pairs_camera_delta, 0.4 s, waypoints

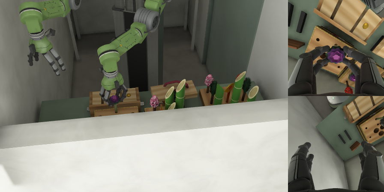R -418 -131 1408, 3 71 70, 88 31 -36, 126, tips 18 -74 147, 18 74 147, -18 74 147, -18 -74 147. L -133 14 1483, 3 71 70, 81 -43 39, 32, tips 18 24 146, 18 -23 146, -18 -25 146, -18 24 146. Base. Camera 1188, -3 -71 -70

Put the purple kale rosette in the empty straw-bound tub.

R: position x=+1 y=+0 z=+0 rotation rx=-0.1 ry=-0.3 rz=+0.0 | L: position x=+0 y=+9 z=+9 rotation rx=+0.0 ry=-0.1 rz=+0.0 grip=-15 thumb thumb_x=+0 thumb_y=-7 thumb_z=-3 index index_x=+1 index_y=+10 index_z=-3 middle middle_x=+1 middle_y=+12 middle_z=-4 ring ring_x=+1 ring_y=-11 ring_z=-3 | base forward=+0 left=+0 turn_left=+0.0
